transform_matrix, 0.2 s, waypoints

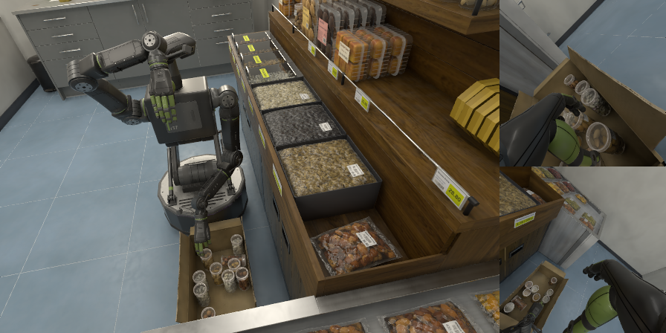R 359 13 920, 0 0 -100, 100 0 0, 96, tips 15 -12 123, 21 106 124, 4 106 125, -13 107 122, -28 104 102. L 416 -24 193, 5 1 -100, -99 13 -5, 73, tips 16 -3 124, 24 -90 126, 6 -91 125, -10 -40 66, -22 -39 60. Camera 1291 162 1419, -75 8 -66, 17 98 -8
right matrix: 0.000 1.000 0.001 0.359 1.000 0.000 0.000 0.013 0.000 0.001 -1.000 0.920; gripper: 0.096; thumb: 0.015 -0.012 0.123; index: 0.021 0.106 0.124; middle: 0.004 0.106 0.125; ring: -0.013 0.107 0.122; little: -0.028 0.104 0.102
left matrix: -0.134 -0.990 0.050 0.416 -0.991 0.135 0.009 -0.024 -0.016 -0.048 -0.999 0.193; gripper: 0.073; thumb: 0.016 -0.003 0.124; index: 0.024 -0.090 0.126; middle: 0.006 -0.091 0.125; ring: -0.010 -0.040 0.066; little: -0.022 -0.039 0.060

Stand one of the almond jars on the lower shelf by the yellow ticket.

left matrix: -0.125 -0.990 0.059 0.421 -0.992 0.126 0.012 -0.022 -0.019 -0.057 -0.998 0.167; thumb: 0.015 -0.003 0.124; index: 0.024 -0.090 0.125; middle: 0.007 -0.091 0.125; little: -0.021 -0.039 0.060
